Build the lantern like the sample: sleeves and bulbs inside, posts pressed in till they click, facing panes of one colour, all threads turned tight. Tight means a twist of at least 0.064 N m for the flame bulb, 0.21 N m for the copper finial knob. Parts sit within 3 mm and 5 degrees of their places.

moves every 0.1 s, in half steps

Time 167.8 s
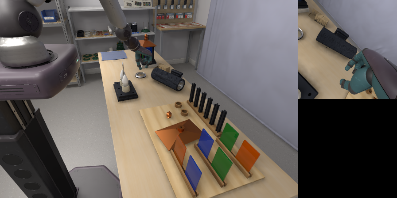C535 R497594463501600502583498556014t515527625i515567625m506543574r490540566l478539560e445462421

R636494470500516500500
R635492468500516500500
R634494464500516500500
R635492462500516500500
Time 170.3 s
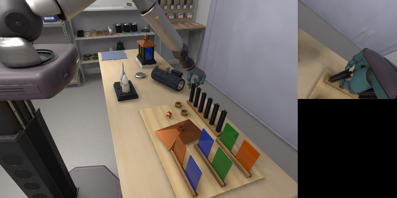C535 R564612443500600500595500531014t515526625i515567625m506543574r490540566l478539560e483494412

Rt500506500i500496501
hold
Rt500506500i500495500
Rt500505500i501492500
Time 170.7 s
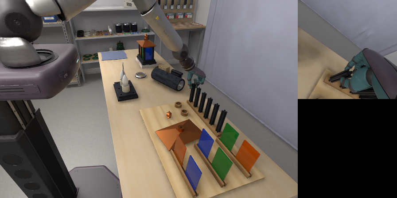C535 R564612443500600500595500531007t515532625i515564626m506543574r490540566l478539560e483494412

Rt500505500i501493500
Rt500501499i500497499
Rt501506498i501495498m500500499r500500499l501500499
Rt501511496i501491496m500500497r500500497l501500497
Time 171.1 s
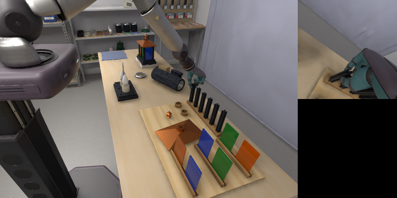C535 R564612443500600500595500531004t515533625i515560626m506543574r490540566l478539560e483494412

hold
Rt501510497m500500497r500500497l501500497
Rm500500497r500500497l501500498
Rm500500497l501500498
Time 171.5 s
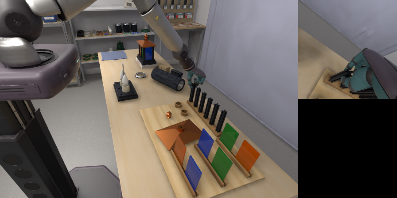C535 R564612443500600500595500531003t515534624i516560625m506544570r490540562l479539556e483494412

Rm500500497r500500497l500500498
hold
Rm500500497r500501497l500500498
R499486498
R497468499m500500497r500501498l500501498
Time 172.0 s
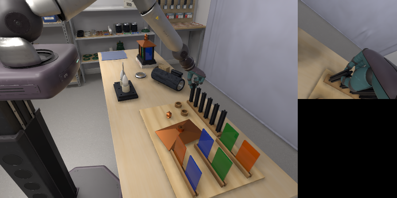C535 R564612443500600500595500531003t515534624i516560625m506544566r490541558l479540553e483494412

R495440504500498500500
R487412511500494500500m500501497r499501499
R471396527500486500500
R452396546500476500500r500501499l500501499
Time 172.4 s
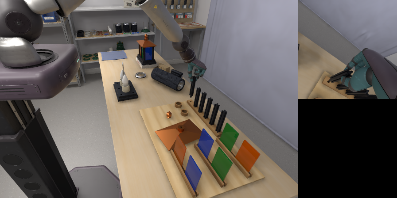C535 R562600445500600500594500534003t515534624i516560625m506545563r490542557l478540552e480484411

R436406565500466500500
R422418574500460500500
R414426576500458500500
R408430576500456500500
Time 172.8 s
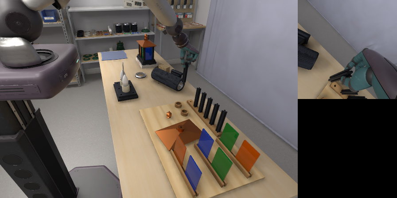C535 R551586456501600500585500553003t515534624i516560625m506545563r490542556l478541551e474471407

R405430573500456500500
R402430570502456499500
R398434565503456501500
R394440560501454502500
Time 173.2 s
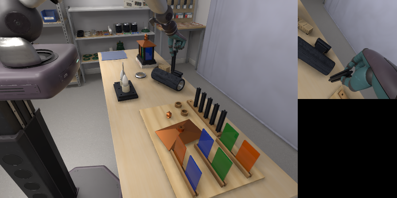C535 R534574469501600500568499573003t515534624i516560625m506545563r490542556l478541551e470462402

R389452558501454502500
R384466555500454500500
R379480553500454500500
R377490549500452500500
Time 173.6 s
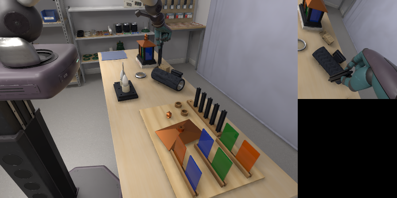C535 R516568479501600500546499589003t515534624i516560625m506545563r490542556l478541551e467458398

R373496544501452502500
R371500538501454502500
R368500533503454501500
R364500528503454501500
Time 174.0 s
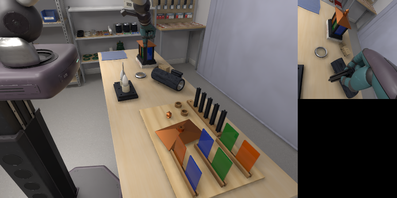C535 R494568486500600500521500598003t515534624i516560625m506545563r490542556l478541551e468457397

R364500524501454502500
R363500520500454500500
R364506516500456500500
R365514513500458500500
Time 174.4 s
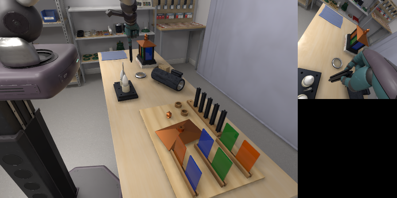C535 R471568490500600501494499600003t515534624i516560625m506545563r490542556l478541551e468457397

R374536508501462502500
R389564504501466502500
R413592500501474502500
R442614499500482500500
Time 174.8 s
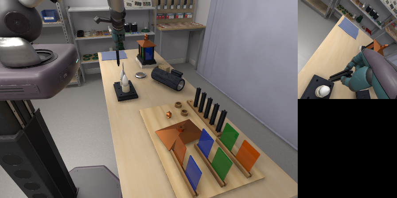C535 R452578492500600501474499596003t515534624i516560625m506545563r490542556l478541551e470463404

R466622499
R482622498
R490604497502498499500
R495580498
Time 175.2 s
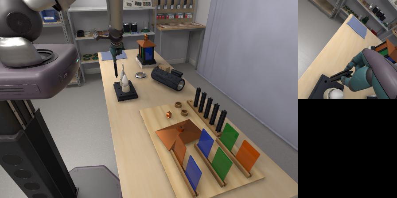C535 R448598492500600500469500595003t515534624i516560625m506545563r490542556l478541551e475478412

R499550498
hold
R499508496
hold
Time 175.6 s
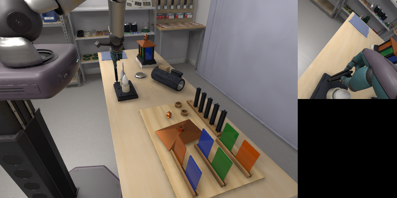C535 R448605492500600501469499595003t515534624i516560625m506545563r490542556l478541551e477484414

hold
hold
hold
R497502499
